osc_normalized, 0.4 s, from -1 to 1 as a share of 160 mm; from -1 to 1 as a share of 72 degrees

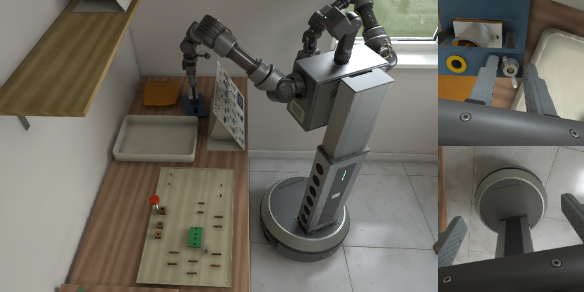R 378 -87 995, 0 0 -100, 0 -100 0, 110. L 492 519 1027, 0 0 -100, -93 37 0, 30. Base. Camera -889 913 2063, 64 -24 -73, -38 -93 -2

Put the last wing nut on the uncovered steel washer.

[0.000, 0.000, 0.000, 0.000, 0.000, 0.000, -1.00, -0.125, 0.090, 0.264, -0.001, 0.001, 0.058, 0.46, 0.000, 0.000, 0.000]
